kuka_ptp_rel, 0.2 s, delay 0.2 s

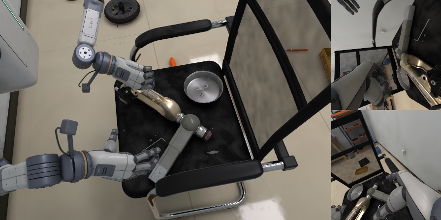R joints -22 31 51 127 70 -77 48, 361 -337 708, 40 67 -63, 79 -60 -13, 96, tips 15 -12 123, 21 106 124, 4 106 125, -13 107 122, -28 104 102. L joints 75 2 -109 106 11 -87 40, 434 -82 620, 66 40 -63, -52 86 1, 0, tips 18 -35 106, 19 -54 108, 6 -45 64, -10 -42 58, -22 -41 52. Torso joints 302. Camera 426 -604 1312, 4 49 -87, 98 -20 -7

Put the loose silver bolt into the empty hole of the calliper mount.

R: PTP_REL {A1 -0.04, A2 -0.12, A3 -0.08, A4 -0.06, A5 -0.06, A6 0.10, A7 -0.15}
L: PTP_REL {A1 -4.34, A2 -3.46, A3 -2.69, A4 -3.33, A5 -6.23, A6 -5.91, A7 -4.23}
SET_torso({t1 0.9})
